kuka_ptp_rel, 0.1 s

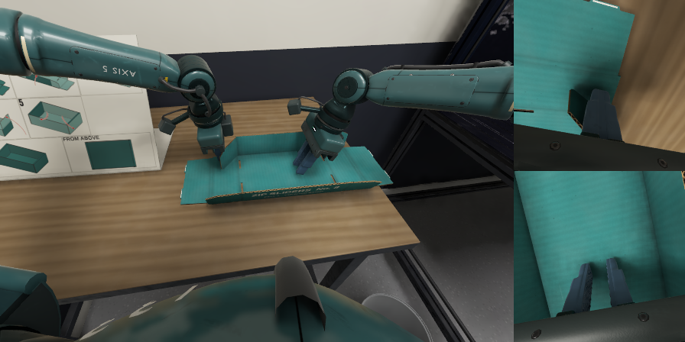R joints 103 25 -111 86 120 -63 -55, 492 -42 817, -8 34 -94, 97 26 1, 20. L joints 117 36 -124 103 -79 61 -15, 489 160 827, 17 -5 -98, 96 26 15, 0. Torso joints 248. Base. Head 8 46. Camera 108 12 1178, 69 10 -71, 14 -99 0

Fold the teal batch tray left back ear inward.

R: PTP_REL {A1 0.10, A2 0.02, A3 0.06, A4 -0.01, A5 0.08, A6 -0.12, A7 0.00}
L: PTP_REL {A1 -0.04, A2 -2.17, A3 0.27, A4 -1.49, A5 2.64, A6 -0.20, A7 -0.47}
L: GRIP(0.2)
SET_torso({t1 -1.2})
